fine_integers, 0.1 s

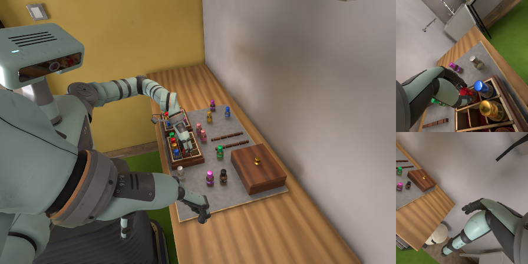R 336 -408 419, 0 0 -100, 100 0 0, 81, tips 13 -10 103, 18 89 104, 3 90 105. L 433 60 86, 2 -2 -100, -33 94 -2, 18, tips 12 -25 105, 18 -56 105, 3 -55 106. Base. Camera 360 -557 685, 16 75 -64, 96 -27 -7
33594,-40782,41896,-22198,-22214,-11,8060,1260,-1033,10330,1784,8898,10428,338,8962,10529,43303,5994,8617,-5207,30854,-345,1795,1224,-2465,10477,1759,-5571,10537,293,-5469,10561,0,0,0

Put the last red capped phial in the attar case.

33598,-40771,41904,-22197,-22213,-8,8060,1258,-1031,10331,1785,8896,10429,337,8960,10529,43265,6007,8775,-5212,30856,-348,2252,1225,-2311,10479,1757,-5795,10540,294,-5689,10563,3,-19,-3
